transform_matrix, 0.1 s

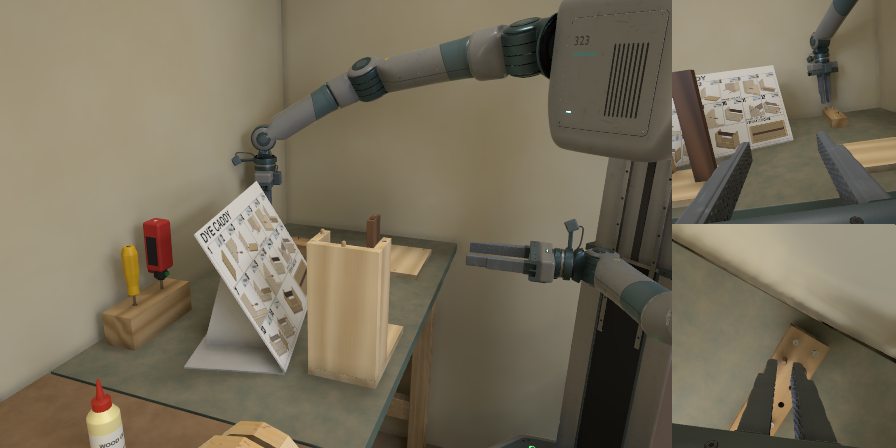R 514 -768 84, 0 0 -100, -48 -88 0, 17. L 234 -185 136, 67 -74 -1, -74 -67 0, 76. Base. Camera 1007 619 538, -44 -85 -30, -89 46 0
right matrix: 0.879 -0.477 -0.001 0.514 -0.477 -0.879 0.000 -0.768 -0.001 0.000 -1.000 0.084; gripper: 0.017
left matrix: 0.007 -0.740 0.673 0.234 -0.006 -0.673 -0.740 -0.185 1.000 0.001 -0.010 0.136; gripper: 0.076
base: 0.000 0.000 0.000

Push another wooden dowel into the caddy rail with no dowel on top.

right matrix: 0.881 -0.473 -0.001 0.515 -0.473 -0.881 0.000 -0.768 -0.001 0.000 -1.000 0.081
left matrix: 0.007 -0.740 0.673 0.235 -0.006 -0.673 -0.740 -0.185 1.000 0.001 -0.009 0.136
base: 0.000 0.000 0.001
